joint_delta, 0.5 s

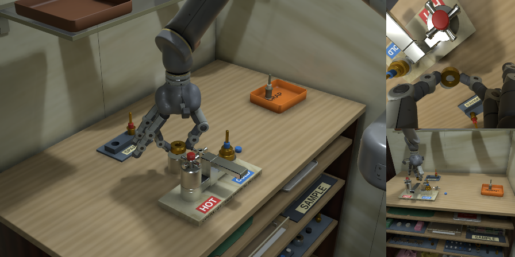R joints 3 57 5 88 -18 41 -53, 667 6 119, 1 0 -100, 67 74 1, 33, tips 0 -30 175, 30 108 170, 0 26 177, -30 105 171. Torso joints 908. Camera -88 923 860, 53 -68 -51, -79 -61 0

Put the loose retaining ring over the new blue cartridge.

R597382521639491487405485t500524491i500495503m500464485r500489505
